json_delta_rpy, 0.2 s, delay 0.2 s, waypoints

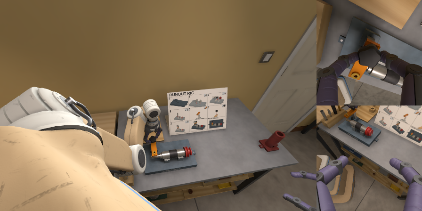R 455 -117 1167, 0 80 -60, 100 -1 0, 71, tips 0 -45 146, 0 44 146. L 336 395 964, 0 0 -100, 100 -10 0, 32, tips 0 25 146, 0 -24 146. Base. Head 47 43. Camera 72 61 1614, 50 54 -68, 74 -68 0

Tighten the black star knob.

{"right": {"position": {"x": -0.2, "y": 0.0, "z": 0.1}, "rotation": {"roll": 0.0, "pitch": -0.6, "yaw": -0.3}, "thumb": {"thumb_x": 0.0, "thumb_y": -0.7, "thumb_z": -0.1}, "index": {"index_x": 0.0, "index_y": -0.3, "index_z": 0.0}}, "left": {"position": {"x": 0.1, "y": -0.1, "z": 0.7}, "rotation": {"roll": 0.0, "pitch": 0.0, "yaw": 0.2}, "grip": 0.33, "thumb": {"thumb_x": 0.0, "thumb_y": 6.2, "thumb_z": 0.4}, "index": {"index_x": 0.0, "index_y": -6.1, "index_z": 0.6}}}
